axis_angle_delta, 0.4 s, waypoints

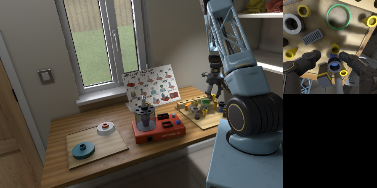R 255 -614 109, 0 0 -100, -51 -86 -1, 40, tips 0 -33 176, 30 125 157, 0 31 178, -30 123 158. Base. Camera 119 649 699, 44 -80 -40, -89 -44 -10

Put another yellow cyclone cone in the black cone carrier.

position: -1.2 -1.2 -1.2; rotation: -0.54 -0.06 0.84 0.9; thumb: 0.0 0.0 0.0; index: 0.0 0.0 0.0; middle: 0.0 0.0 0.0; ring: 0.0 0.1 -0.2
base: 0.0 0.0 0.0
